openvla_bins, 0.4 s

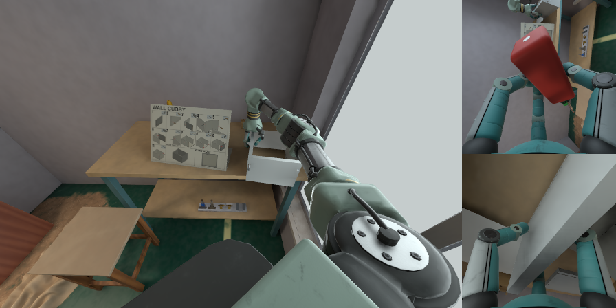R 105 -60 825, -1 76 65, -99 -11 12, 37, tips 0 -27 146, 23 13 146, -23 13 146. L -427 143 148, 43 -26 86, 45 89 4, 24, tips 0 48 145, 7 -4 140, -3 -3 145. Base. Head -34 40. Camera 1380, 0 -76 -65

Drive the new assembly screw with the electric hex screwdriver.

128 137 136 128 128 128 71 128 128 128 128 128 128 128 128 128 128 128 128 128 128 128 60 128 128 128 128 128 128 128 128 128 128 128 128 128 128
